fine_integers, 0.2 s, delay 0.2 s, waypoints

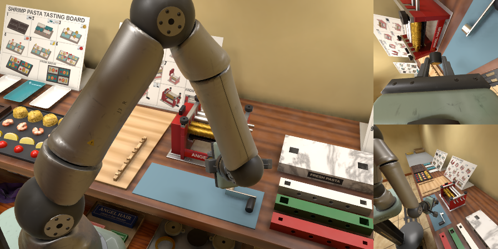R 424 -192 130, 64 47 -60, -51 -32 -80, 30. Base. Camera -286 -372 777, 76 28 -59, 35 -94 2
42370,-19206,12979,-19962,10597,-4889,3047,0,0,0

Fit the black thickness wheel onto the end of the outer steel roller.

44720,-23647,12842,-22318,2906,-8711,0,4,65,0
